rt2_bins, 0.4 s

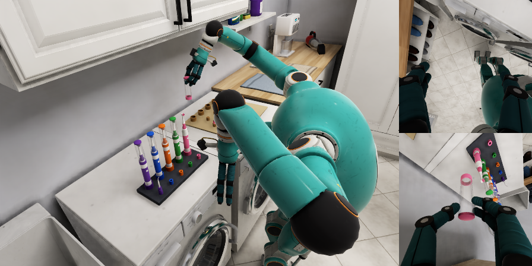R 508 -160 374, 48 29 -83, -56 83 -3, 21, tips 0 -19 145, 12 19 146, -12 20 146. L 246 312 277, 0 1 -100, 0 -100 -1, 126, tips 0 75 145, 12 -74 147, -12 -74 147. Base. Camera 161 804 772, 26 -79 -55, -96 -26 -7

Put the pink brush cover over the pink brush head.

0 137 180 120 128 128 128 242 128 128 128 128 128 128 128 128 128 128 128 128 128 128 128 0 128 128 128 128 128 128 128 128 128 128 128 128
